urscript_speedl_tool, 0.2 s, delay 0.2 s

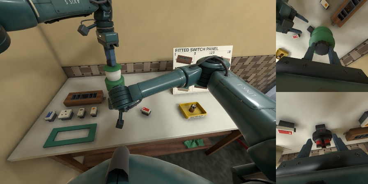R -71 368 324, -9 80 59, -98 2 -18, 65. L -127 186 433, -1 100 -1, -58 0 81, 41. Base. Head -9 41. Camera 1250, 0 66 75, 100 0 0

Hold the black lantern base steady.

speedl(in_tool([0.002, 0.003, 0.006, 0.01, -0.03, 0.00]), a=5) # right
rq_move(104) # right
speedl(in_tool([-0.047, -0.034, 0.017, 0.00, 0.00, 0.00]), a=5) # left
rq_move(180) # left
set_base([0.000, 0.000, 0.00])
set_head([0.00, 0.00])
